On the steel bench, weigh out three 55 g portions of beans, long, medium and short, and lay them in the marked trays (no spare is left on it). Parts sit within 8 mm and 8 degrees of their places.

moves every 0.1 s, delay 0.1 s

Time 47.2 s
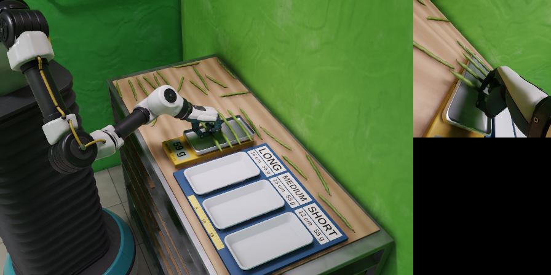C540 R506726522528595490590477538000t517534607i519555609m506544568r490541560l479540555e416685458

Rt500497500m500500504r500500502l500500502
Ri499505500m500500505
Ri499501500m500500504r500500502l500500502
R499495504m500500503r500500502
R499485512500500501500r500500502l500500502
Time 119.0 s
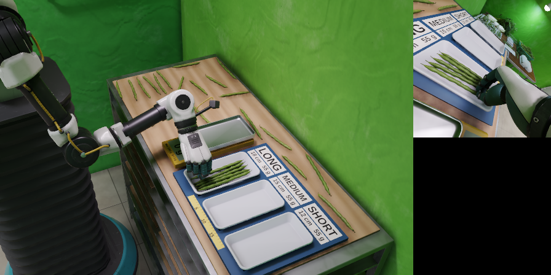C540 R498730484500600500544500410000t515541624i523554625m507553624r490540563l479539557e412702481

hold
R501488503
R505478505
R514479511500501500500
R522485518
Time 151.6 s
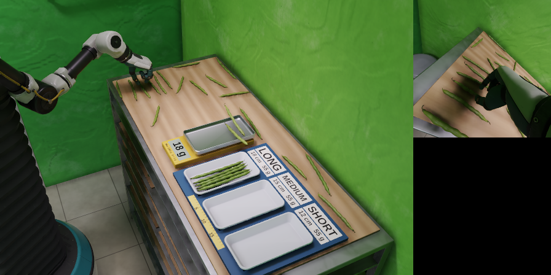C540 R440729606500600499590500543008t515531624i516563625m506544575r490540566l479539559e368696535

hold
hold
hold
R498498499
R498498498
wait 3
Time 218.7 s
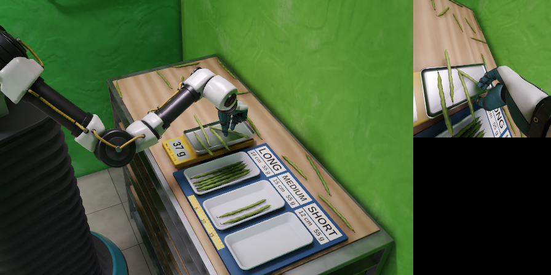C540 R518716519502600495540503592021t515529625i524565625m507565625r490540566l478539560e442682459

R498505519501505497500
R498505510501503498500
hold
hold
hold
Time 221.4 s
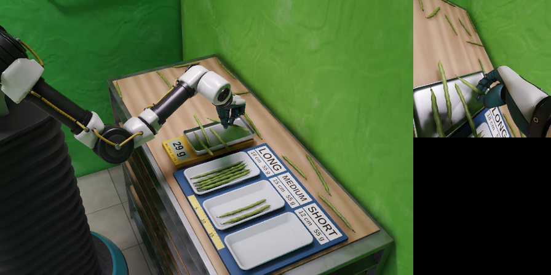C540 R518716527506600497545500590007t515535624i523557625m506557625r490540563l479539557e439686468

hold
hold
R499498500
R499498490499496500500
R501499472498489501500
R502501454497482503500
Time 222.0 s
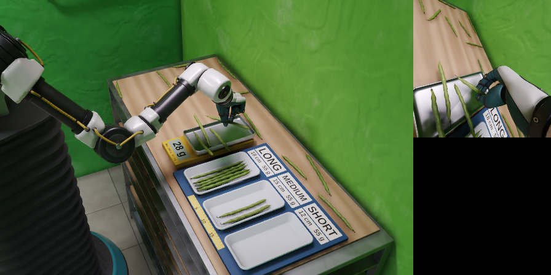C540 R518715526505600497542501591007t515535624i523557625m506557625r490540563l479539557e440685466

R503502441495476504500
R504501435495473503500
R503501435495474502500
R502501436494474502500
R502502437493474502500
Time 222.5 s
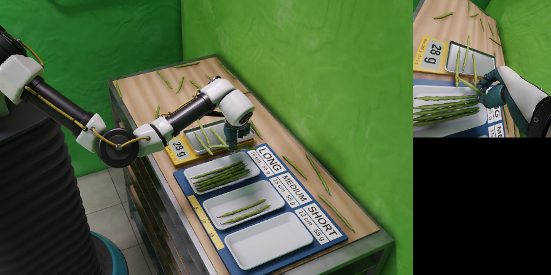C540 R520716495503599490501510600007t515535624i523557625m506557625r490540563l479539557e447672447

R502502442494475501500
R501502449495479500500
R500504459495483500500
R500508472496488500500
R499508485498493500500
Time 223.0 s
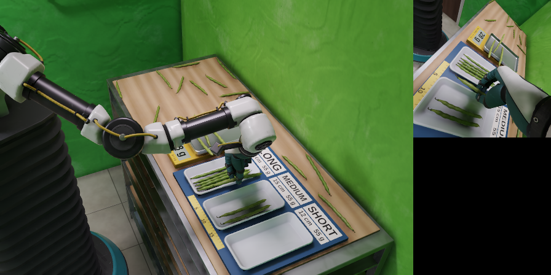C540 R522719463508598482459519589007t515535624i523557625m506557625r490540563l479539557e453663449

hold
R497499500
R497498501499500499500
hold
hold
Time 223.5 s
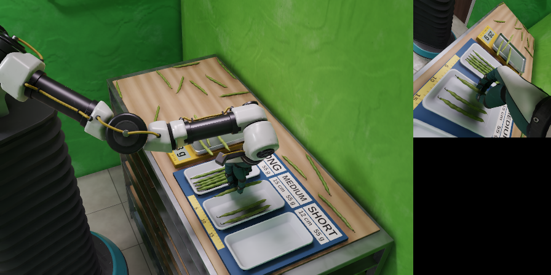C540 R523721461509598481455521587007t515536624i523557625m506557625r490540563l479539557e454663450

R498503500500498499500
R498508501501497499500
R498508502
R498505501500499500500
hold
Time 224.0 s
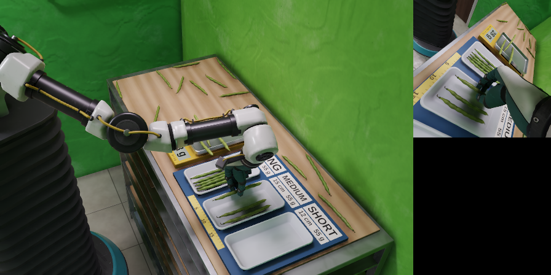C540 R523725461510598482453521586007t515536624i523557625m506557625r490540563l479539557e454663453

hold
R497498500
hold
Rt499502500r500501499
Rt500501500i500499500m500499500r500500499
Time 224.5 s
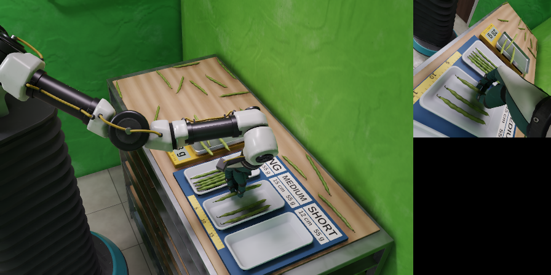C540 R523726461510598482453521586007t515536624i523557625m506557625r490540563l479539557e454663453

Rt500499500i500501500m500501500r500499500
Rt500497500i500504500m500504500r500500501
hold
Ri500503500m500503500
Rr500500501l500500501
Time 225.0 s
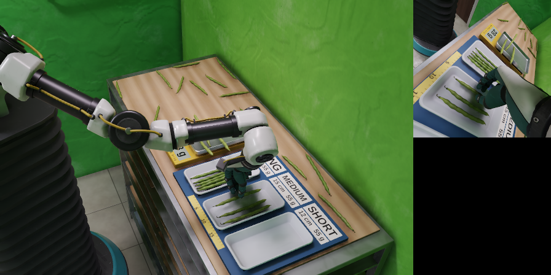C540 R523726461510598482453521586013t515533625i523560625m506560625r490540563l479539557e454663453

Rr500500502l500500502
R497495501500501499500
R497486505501505499500l500500502
R496478511502510499500r500500501
R493480522503519499500
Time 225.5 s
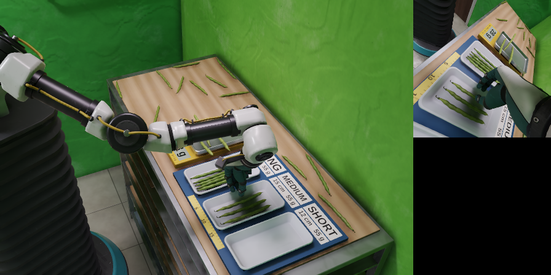C540 R523724462510598482456521587015t515532625i524562625m506561626r490540565l478539559e453664450

R491486531504526499500
R491492536505530498500
R491494537505531497500
R491496537504531497500
R492497537504531496500
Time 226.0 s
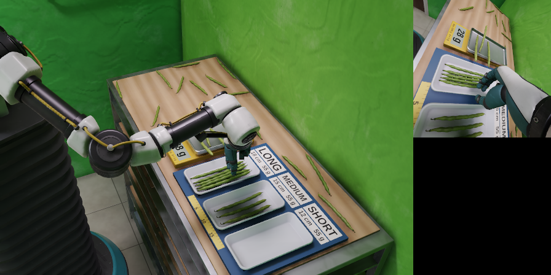C540 R519717478506599485500515599015t515532625i524562625m506562626r490540566l478539560e445665433

R492497538504531496500
R492497537503531496500
R492497537503531495500
R492497537502531495500
R493497536501530495500
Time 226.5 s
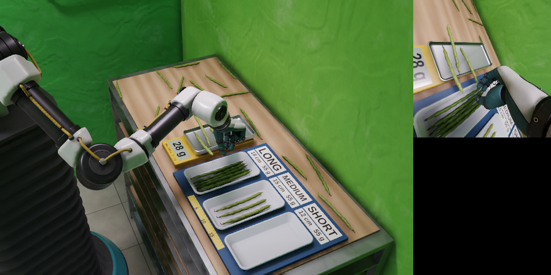C540 R515717498505599488555508583015t515532625i524562625m506562626r490540566l478539560e437676435

R493497535500529495500
R494499531499526496500
R495501526499522496500
R496505518499515497500
R496508511499510498500
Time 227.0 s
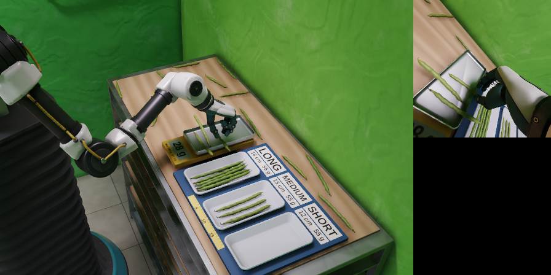C540 R512716515507599486589501547015t515532625i524562625m506562626r490540566l478539560e427695465

R497506505
hold
hold
R499498500500500500500
R499499500t500497500i500503500m500503500
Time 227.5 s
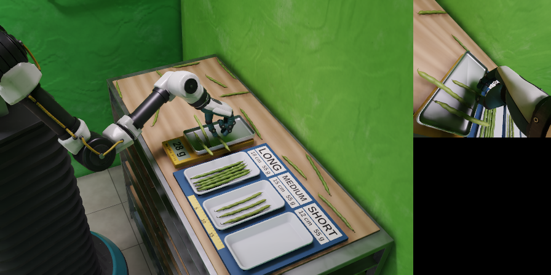C540 R512719518507599485592500538015t515532625i524562625m506562626r490540566l478539560e424697472

R499505501500501500500
R498511501i500502500
R498511501500501500500
R499508500
R499504500
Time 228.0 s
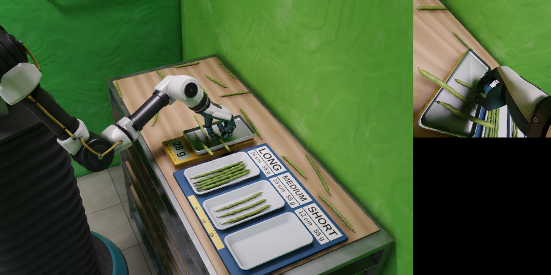C540 R511723518506599485593500537020t514529625i524564625m506564626r490540566l478539560e423698473

hold
hold
Rt501507500i500495500m500494500
hold
Rt500506500i500495500m500494500
Rt500506500i500494500m500494500
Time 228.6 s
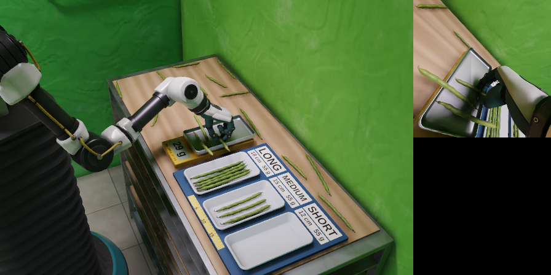C540 R511724518506599485593500537010t515535625i524560626m506559626r490540566l478539560e422698473

Rt500505500i500495500m500496500
Rt500502499i500497500m500498499
R499496499t500505498i500498499m500497498r500500499l501500499
R499483496500503500500r500500498l501500498
R500470492501508500500i499499499m500498499r500500497
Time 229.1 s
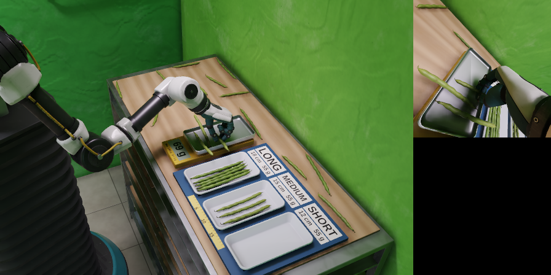C540 R511724518506599484593500537007t515536625i524557626m507557626r490540565l479539559e423698473

R503473480502519500500l500500498
R505485469503528501500
R506493463503532501500
R506498463503533500500
R506501463503534499500
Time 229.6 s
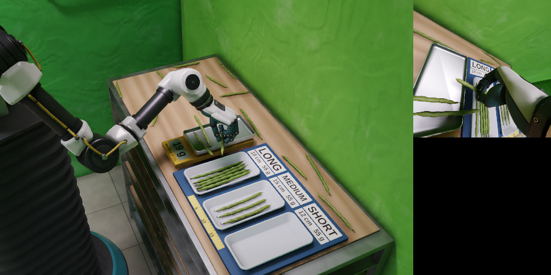C540 R514715504499599488600500493007t515536625i523558626m507557626r490540563l479539557e428695468

R505502463503533499500
R505501463503533499500
R505502463503534498500
R505503464503533497500
R505504465502532497500
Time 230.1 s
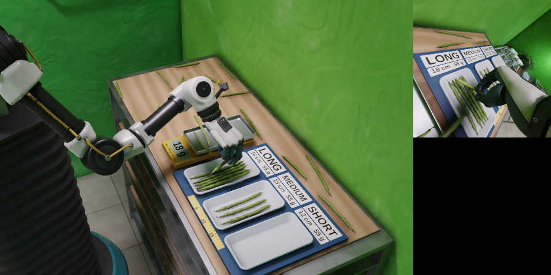C540 R518717484497600496577500436007t515536625i523558626m507557626r490540563l479539557e432691462

R504505469502528498500
R503507474501523498500
R501513482500516498500
R500516492500508499500
R499511498500503500500
